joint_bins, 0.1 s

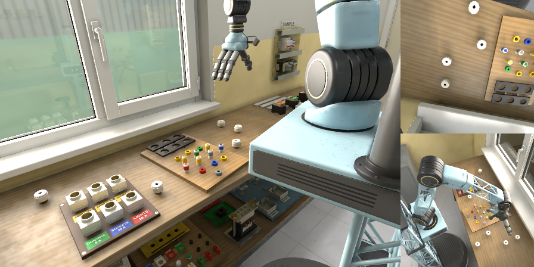R joints 46 17 17 116 -6 48 -116, 534 -287 327, 1 1 -100, 0 100 1, 152, tips 0 -119 156, 30 118 160, 0 118 160, -30 118 160. Torso joints 553. Camera -50 644 544, 60 -69 -41, -77 -64 -5

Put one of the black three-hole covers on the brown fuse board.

121 130 129 126 128 130 138 255 128 128 128 128 128 128 128 128 128 128 128 128 128
